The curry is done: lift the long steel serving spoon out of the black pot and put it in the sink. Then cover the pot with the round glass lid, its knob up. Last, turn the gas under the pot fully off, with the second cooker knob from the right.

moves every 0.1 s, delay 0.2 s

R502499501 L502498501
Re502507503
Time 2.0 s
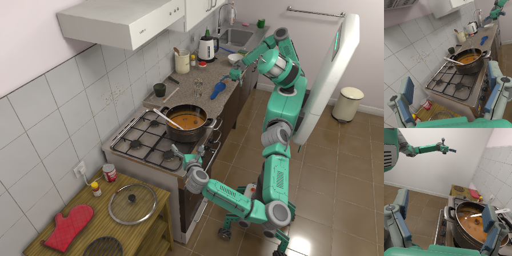C540 R560731631461507408408498539116e651682698 L493716469481507598596521517116e580742397

Re508518508
Re508523509
R502499501e509524509
Re507524508
R500499500500501500460e505521506
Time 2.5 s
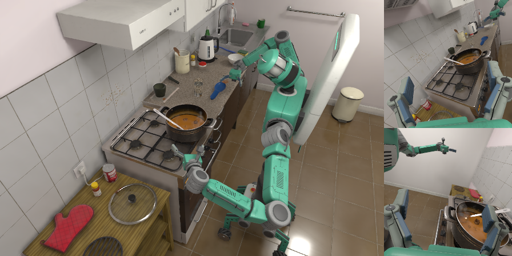C540 R560731631461507408408498539116e655691702 L493716469481507598596521517116e580742397

R493503497501505498460e499512503
R484508493501509496460
R476511489502513494500
R471514487502515493460
R470515487502516492460
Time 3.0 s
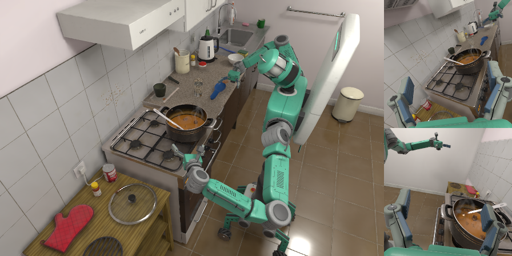C540 R553735628451512414413502550092e653697703 L493716469481507598596521517116e580742397

R470515487503517492468
R470515488503517492500
R471516487503517492500
R472517487503517492500e473548501
R472516489503517492500
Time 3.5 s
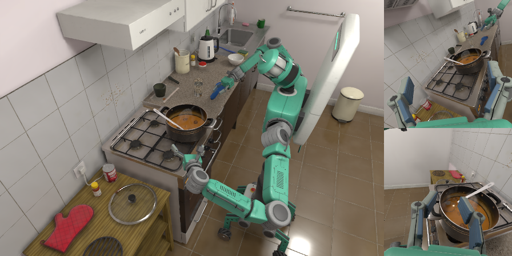C540 R535743620430525433433510574041e640706704 L493716469481507598596521517116e580742397

R471514490502517493500
R470514488502517493500
R470515487502517493500
R470515487502517493500
R470515487503517493500
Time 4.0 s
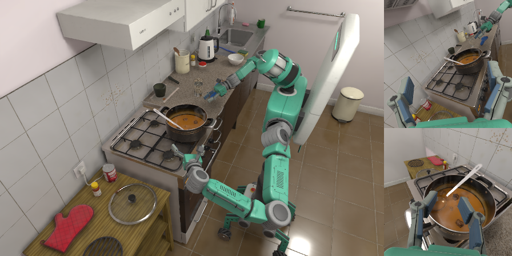C540 R518753613418539458461514591041e620724698 L493716469481507598596521517116e580742397

R471514487503517492500 L502498500
R471515487503517492500
R471515487503516492500
R471515487503516492500
R472515487503517493500
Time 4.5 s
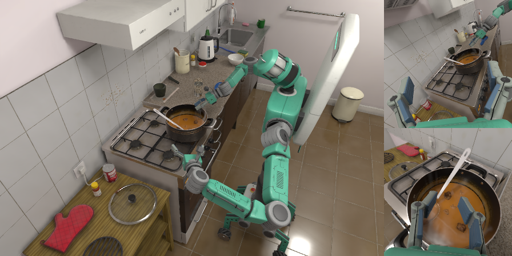C540 R501762606416553487493513599041e596728682 L493716469481507598596521517116e580742397

R472515487503517493500 L502498501
R472515487503516492500
R474513487502515493500
R477511488502514494500
R482509492502511495500
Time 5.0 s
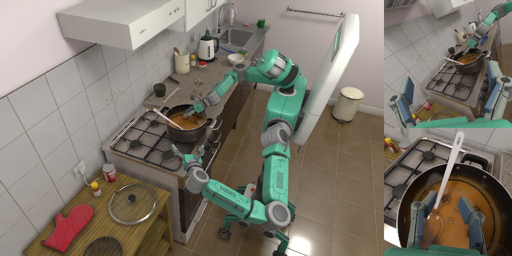C540 R485771599425565514524507597041e578729659 L492716469481507598596521517116e580742397

R488505495502507497500
R495501498501503499500
R501499500500501500500
hold
R502498501
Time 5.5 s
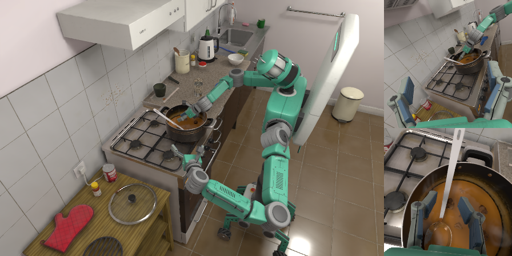C540 R479774596431568525536503593041e573729647 L493716469481507598596521517116e580742397

hold
hold
R502497500
R503496501
hold
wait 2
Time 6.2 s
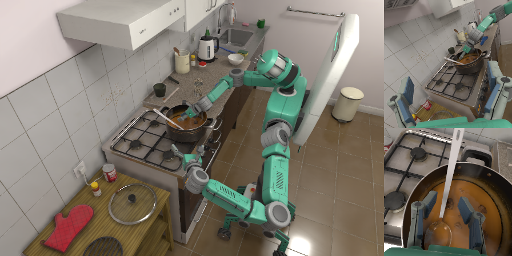C540 R479773596431568524536503593041e573729647 L493716469481507598596521517116e580742397

R493509503
R484519506501500499500
R480524507
R480524507501501500500
R484520507501501500500
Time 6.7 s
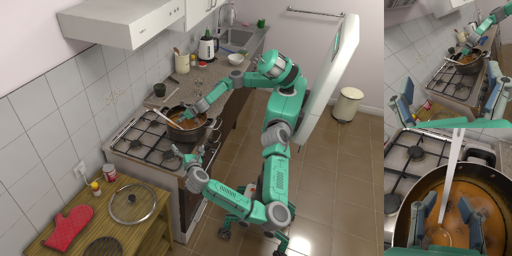C540 R473781598432569525536501593041e572732643 L493716469481507598596521518116e580742397

R488515506
R494508503
hold
hold
hold
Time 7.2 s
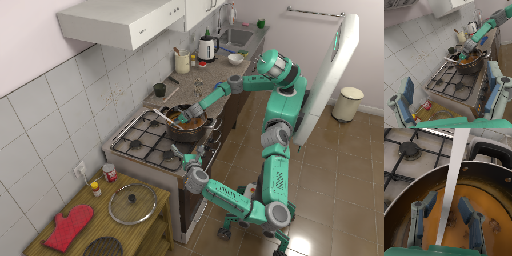C540 R467788600432569527537501593041e571736637 L493716469481507598596521517116e580742397

R502498501500500500460
hold
hold
hold
hold
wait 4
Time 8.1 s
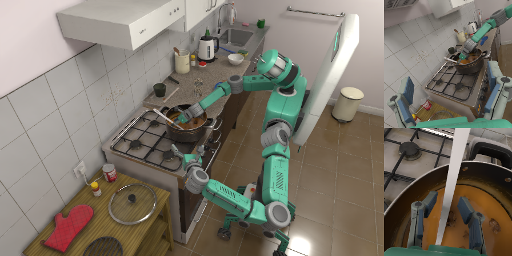C540 R467788600432569527537500593023e571736637 L493716469481507598596521517116e580742397

hold
R502497500
R503493500501500503500
R504486500502500506500
R505476499503500509500
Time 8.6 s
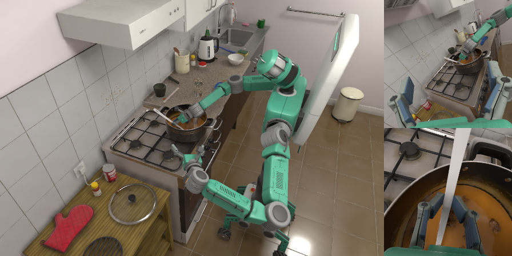C540 R467787600431567527537500593016e571736638 L493716469481507598596521517116e580742397

R505465499505500511500e500493505
R505455500505499511500e500488507
R505448501504497509500e501479511
R506445502502493505500e503473516
R509447501501489502500e507472522
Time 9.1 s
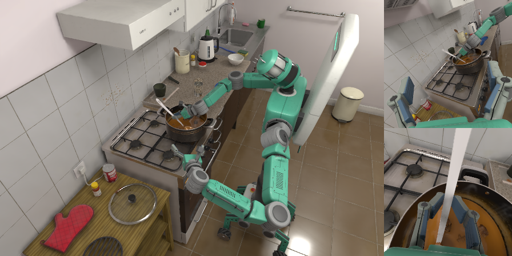C540 R469768599419551530535500594016e572729645 L493716469481507598596521517116e580742397

R512447502500486499500
R514451502499484497500
R516455501499482497500
R518465500500482498500
R519476499500482498500
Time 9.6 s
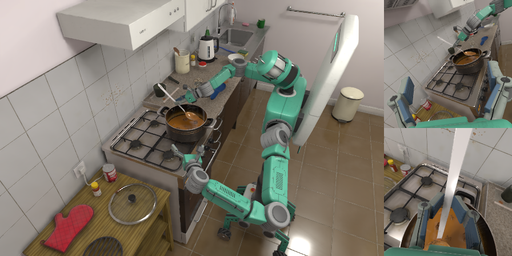C540 R475741600415552507508500600016e578713660 L493716469481507598596521517116e580743397

R521485498500482498500
R522490498500481498500
R522492498500481498500
R523494498500482499500
R523495498500482499500
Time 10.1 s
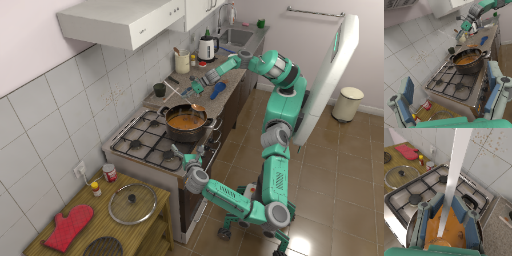C540 R485733599419555479474499597016e588708673 L493716469481507598596521517116e580743397

R523494498500482498500
R523494498500482498500
R521494498501483499500
R519494499500485499500
R517495499500487499500
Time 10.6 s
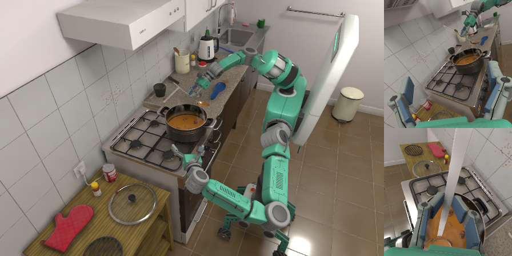C540 R497731598432556454444499583016e596707681 L493716469481507598596521517116e580743397

R514496499500489499500
R511497499500492499500
R508497500500495500500
R505498500500497500500
hold
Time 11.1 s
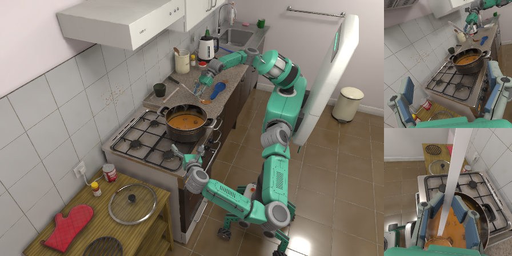C540 R503730597442557442430500571016e599710684 L493716469481507598596521517116e580743397

hold
hold
B500498500
B501495500
B501491500
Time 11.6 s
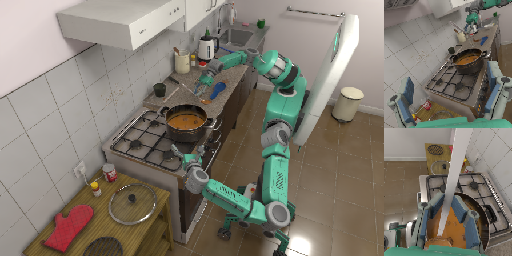C540 R504730597442557442429500570016e599710684 L493716469481507598596521517116e580743398

B502487500
B502482500
B503479500
B503476500
B504472500
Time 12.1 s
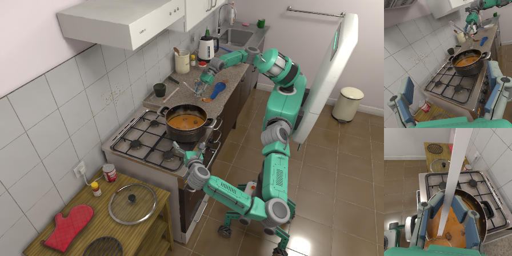C540 R506730604442557442429500570016e602710693 L495716477481507598596521517116e582743405

B504469500
B505466500
B505462500
B505458500
B506456500
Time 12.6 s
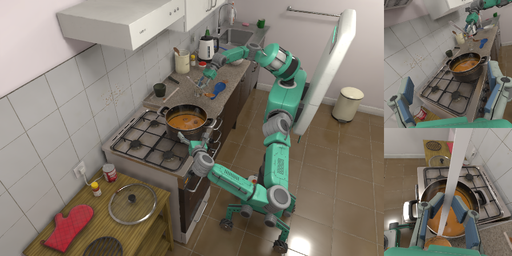C540 R511730622442557442429500570016e607710710 L500716494481507598596521517116e588743422

B507453500
B507450500
B507446500
B507444500
B507442500
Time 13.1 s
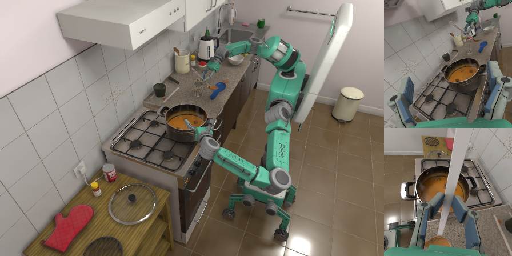C540 R519730647442557442429500570016e615710736 L508716520481507598596521517116e596743448

B508440499
B508438499
B509435500
B509433500
B509432500
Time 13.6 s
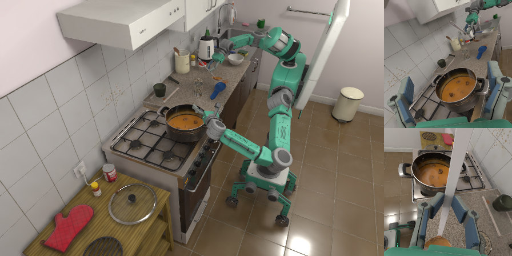C540 R530730680442557442429500571016e625710768 L518716553481507598596521517116e606743481

B509431500
B510430500
B510428500
B499506500
hold
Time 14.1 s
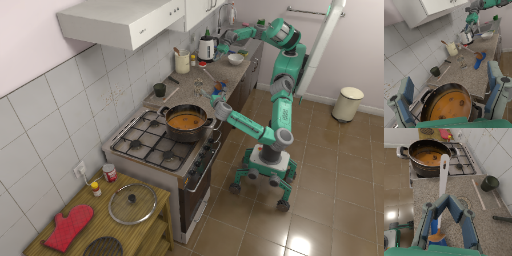C540 R541729717442557442429500571000e637710805 L530716590481507598596521517116e617743518

hold
hold
hold
hold
hold
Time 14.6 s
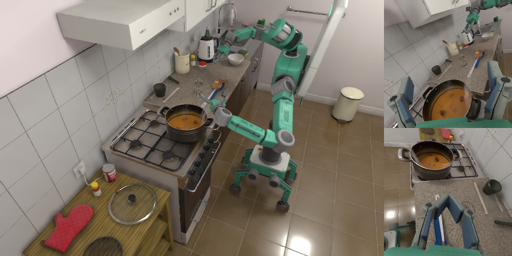C540 R534729698443559443429499570000e630709791 L522720571481504598596519518116e613743507

hold
hold
hold
R495500492 L495504492 B500500500
hold
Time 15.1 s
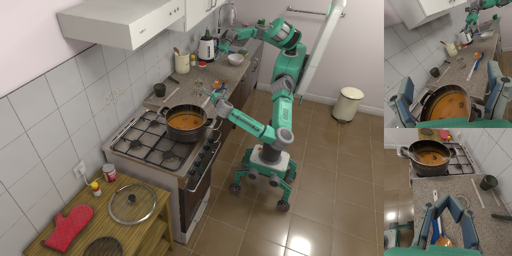C540 R540729713442556441429501571000e635711797 L529714585481508598596522517116e615743510

hold
hold
hold
R501512498504499497540
R499526492508497494540
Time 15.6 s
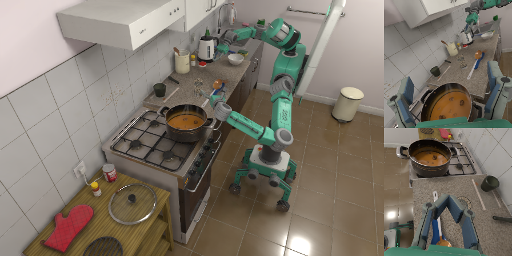C540 R539729710442557442429500571000e634710797 L527716582481507598596521517116e614743509

R497537486511495492540
R496542483513494490539 L501498499
R495545482514493489500
R495544483515493490500
R495544485515494490500
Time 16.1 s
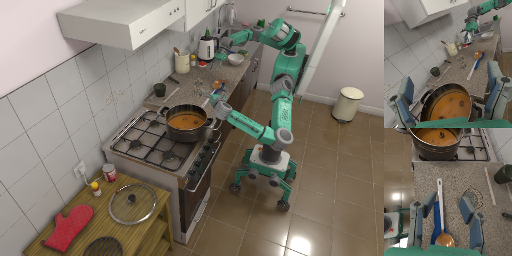C540 R536750703458577451422498563044e623711786 L528715583481507598596521517116e615743510

R495544486514494490500
R494544488514494490500
R492544489514494490500
R491541491514494490500
R492537493513495491500
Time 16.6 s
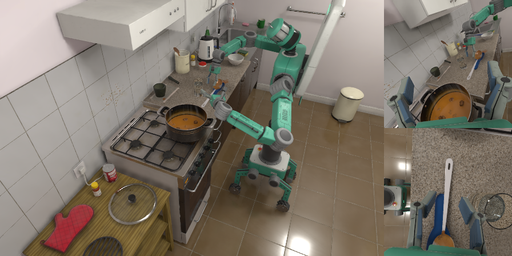C540 R532775695480594471415498552044e609715764 L528716583481507598596521517116e615743510

R494528495510496494500
R497518497506498496500
R500508499503499498500
hold
hold
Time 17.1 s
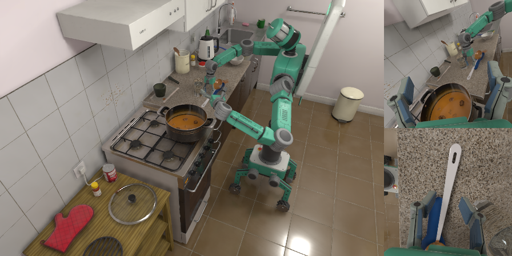C540 R528790692493599485411501546044e603722746 L527716582481507598596521517116e615743510

R502498501500500501500
hold
R501500501
R500507499
R500516497
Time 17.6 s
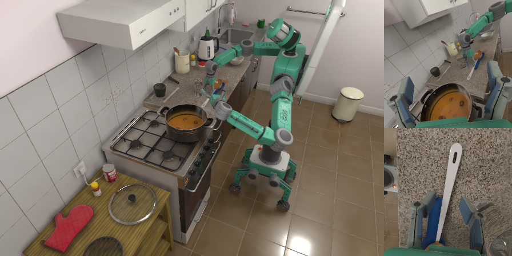C540 R528790692493599486411500546044e603722746 L528715583481507598596521517116e615743510

R499521496
R499522496501499501500
R500519498
R500514498
R501507499
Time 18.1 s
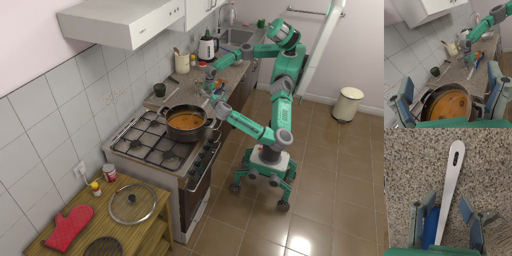C540 R527801690492599486411499545044e603729741 L528716582481507598596521517116e615743510

R502501500500500500500
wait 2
R502498501500500500460
R502498501500500500460
R502498500500500500460
hold
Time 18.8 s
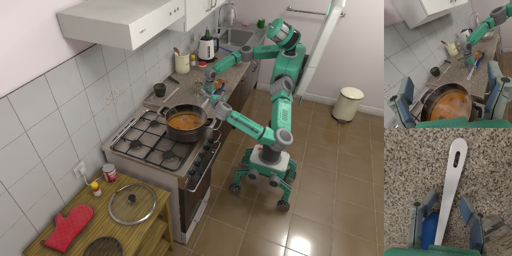C540 R527803690493599486411500545044e603730740 L528716582481507598596521517116e615743510

R502499501500500500460
R502499501500500500476
hold
hold
R502495501498500501500
R503489502496500503500
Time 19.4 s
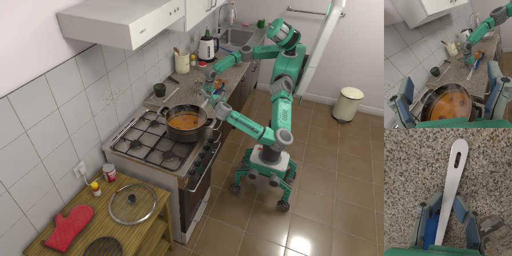C540 R527803689493599486411500545021e603730740 L528716582481507598596521517116e615743510

R503479503493501504500
R504469504489502505500
R505461505486502507500
R506457507485502508500
R507455510484501508500
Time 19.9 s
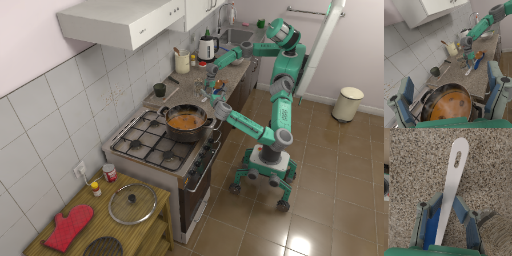C540 R528791691484594471412499547021e606725755 L528716582481507598596521517116e615743510

R509455514484501508500
R511455518484501509500
R513455522484500509500
R516456526485500508500
R518457529486501508500
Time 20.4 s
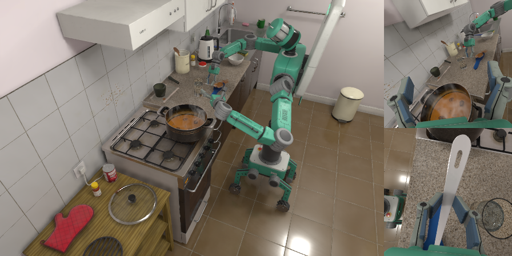C540 R532767699468578445413499549020e618722780 L528715583481507598596521517116e615743510

R519457529488501507500e529505531
R519456527489502506500e526503525
R520455521491503505500e524497521
R520452515493504504500
R519452508495504503500
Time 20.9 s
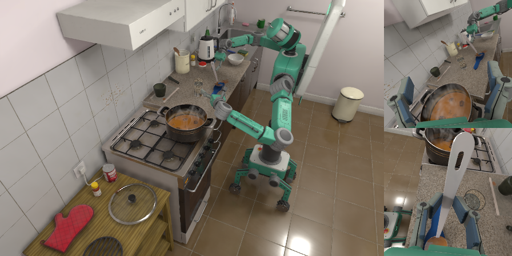C540 R542744714457559431415500553020e635723798 L528715583481507598596521517116e615742510

R517453503496504503500
R515460501497504502500
R513467501498503502500
R510473500498502502500
R508480500498502501500
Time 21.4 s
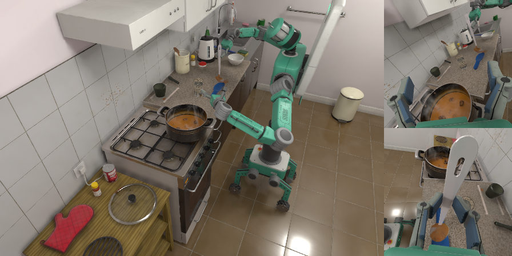C540 R550721716449552431419500559020e643714804 L528715582481507598596521517116e615742510

R506487500
hold
R502498501500500501500
hold
hold
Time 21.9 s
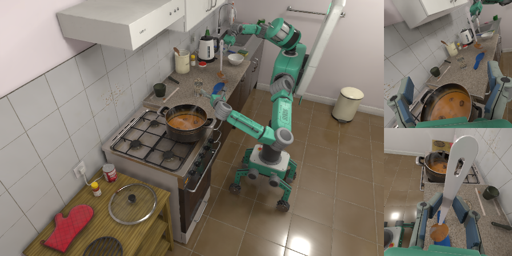C540 R552716716448550431420500561020e645711805 L528716582481507598596521517116e615742510

hold
hold
B501498500
B501493500
B501487500
B502481500
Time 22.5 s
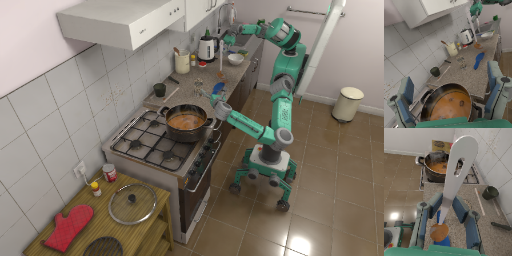C540 R552716717447550431421500561020e645711806 L528716583481507598596521517116e615742511

B503476500
R503498505 B504471500
B505467500
B505462499
B505458499
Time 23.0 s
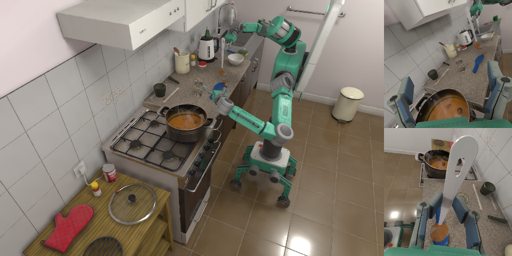C540 R556716731447550431421500561020e651712820 L532715597481507598596521517116e619742524

B506454500
B507450500
B507446500
B507442499
B508439499
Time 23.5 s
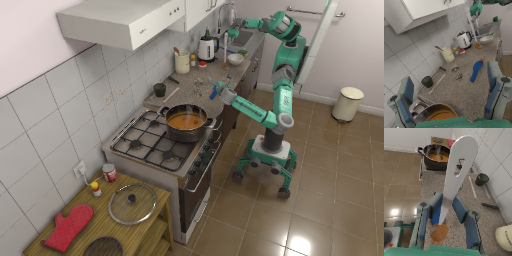C540 R563716753447550431421500561020e657711839 L539716619481507598596521517116e625742544

B508436500
B509434500
B509432499
B509430499
B509429500
